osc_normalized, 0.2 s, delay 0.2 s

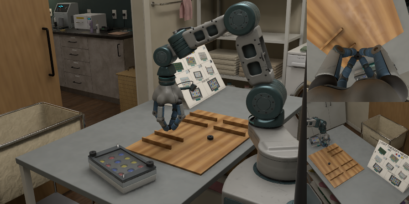R 498 -47 114, -1 0 -100, -11 99 0, 18, tips 0 -18 157, 18 0 157, 0 19 157, -18 0 157. Base. Camera -276 959 634, 61 -73 -32, -78 -63 -5

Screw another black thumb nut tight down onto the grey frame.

[0.223, 0.268, 0.003, -0.003, -0.007, 0.581, 0.96, 0.000, 0.000, 0.000, 0.000, 0.000, 0.000, 0.000, 0.000, 0.000, 0.000, 0.000, 0.000, 0.000, 0.000, 0.000]
